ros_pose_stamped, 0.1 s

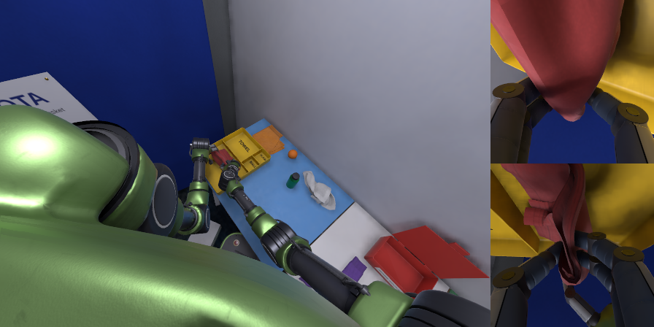R 475 328 94, 35 58 -73, -90 42 -10, 2, tips 0 -13 147, 12 6 148, -12 7 148. L 532 446 91, 66 -5 -75, -58 60 -55, 3, tips 0 10 147, 12 -12 148, -12 -9 148. Base. Camera 94 30 933, 45 21 -87, 42 -91 0
right_pose: {position: {x: 0.4749, y: 0.3281, z: 0.0940}, orientation: {x: -0.517, y: 0.774, z: 0.155, w: 0.331}}
right_gripper: {position: 0.0024}
right_thumb: {thumb_x: 0.0000, thumb_y: -0.0127, thumb_z: 0.1469}
right_index: {index_x: 0.0115, index_y: 0.0062, index_z: 0.1475}
right_middle: {middle_x: -0.0115, middle_y: 0.0074, middle_z: 0.1478}
left_pose: {position: {x: 0.5318, y: 0.4462, z: 0.0909}, orientation: {x: -0.413, y: 0.839, z: -0.178, w: 0.306}}
left_gripper: {position: 0.0032}
left_thumb: {thumb_x: 0.0000, thumb_y: 0.0099, thumb_z: 0.1468}
left_index: {index_x: 0.0115, index_y: -0.0115, index_z: 0.1475}
left_middle: {middle_x: -0.0115, middle_y: -0.0094, middle_z: 0.1481}
base: {forward: 0.0000, left: 0.0000, turn_left: 0.000}

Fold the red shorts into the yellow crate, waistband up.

right_pose: {position: {x: 0.4709, y: 0.3306, z: 0.0899}, orientation: {x: -0.519, y: 0.773, z: 0.150, w: 0.333}}
right_gripper: {position: 0.0000}
right_thumb: {thumb_x: 0.0000, thumb_y: 0.0155, thumb_z: 0.1315}
right_index: {index_x: 0.0115, index_y: -0.0146, index_z: 0.1363}
right_middle: {middle_x: -0.0115, middle_y: -0.0139, middle_z: 0.1368}
left_pose: {position: {x: 0.5277, y: 0.4486, z: 0.0873}, orientation: {x: -0.414, y: 0.838, z: -0.181, w: 0.306}}
left_gripper: {position: 0.0000}
left_thumb: {thumb_x: 0.0000, thumb_y: -0.0054, thumb_z: 0.1401}
left_index: {index_x: 0.0115, index_y: -0.0003, index_z: 0.1426}
left_middle: {middle_x: -0.0115, middle_y: 0.0031, middle_z: 0.1429}
base: {forward: -0.0001, left: 0.0000, turn_left: 0.000}
